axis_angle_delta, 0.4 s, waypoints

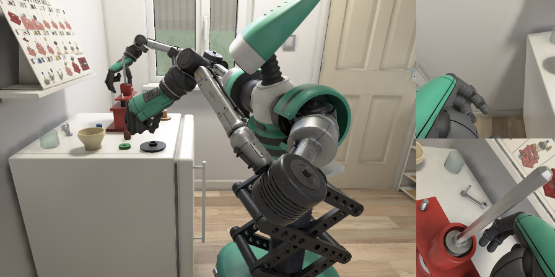R 582 -459 998, 0 1 -100, 95 30 0, 46, tips 23 16 124, 23 76 126, 6 76 126, -10 40 66, -22 39 59. L 519 99 991, 7 -42 -91, -99 -13 -1, 18, tips 15 -23 124, 15 -70 126, 7 -43 74, -10 -40 66, -22 -39 60. Base. Camera 539 794 1219, -26 -90 -35, -96 27 2

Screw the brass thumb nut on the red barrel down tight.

right position: -0.2 -2.5 -0.1; rotation: -0.38 -0.84 0.39 0.2; gripper: 4.0; thumb: -1.2 0.5 -0.1; index: 0.0 0.0 0.0; middle: 0.0 0.0 0.0; ring: 0.0 0.0 -0.1; little: 0.1 0.1 -0.1
left position: 0.0 -0.1 0.0; rotation: 0.72 0.64 -0.28 0.1; gripper: 1.9; thumb: 0.0 0.0 0.0; index: 0.0 0.1 0.0; middle: 0.0 0.0 0.0; ring: 0.0 0.0 0.0; little: 0.0 0.0 0.0
base: 0.0 0.0 0.0
